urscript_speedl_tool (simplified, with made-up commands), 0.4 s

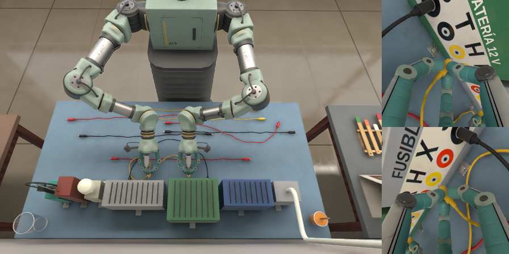R -175 949 245, 0 60 -80, 0 80 60, 8, tips 0 -9 144, 12 5 146, -12 5 146. L -2 949 245, 0 60 -80, 0 -80 -60, 8, tips 0 10 145, 12 -4 146, -12 -4 145. Base. Camera 1007, 1 90 44, 100 -1 0

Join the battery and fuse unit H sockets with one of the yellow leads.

right: speedl(in_tool([-0.006, -0.018, 0.035, 0.00, 0.00, 0.00]), a=5)
right: rq_move(255)
right: set_thumb([0.000, -0.003, 0.000])
right: set_index([0.000, 0.000, 0.000])
right: set_middle([0.000, 0.000, 0.000])
left: speedl(in_tool([-0.007, 0.018, 0.037, -0.01, 0.02, 0.02]), a=5)
left: rq_move(255)
left: set_thumb([0.000, 0.000, 0.000])
left: set_index([0.000, 0.000, 0.000])
left: set_middle([0.000, 0.000, 0.000])
set_base([0.000, 0.000, 0.000])
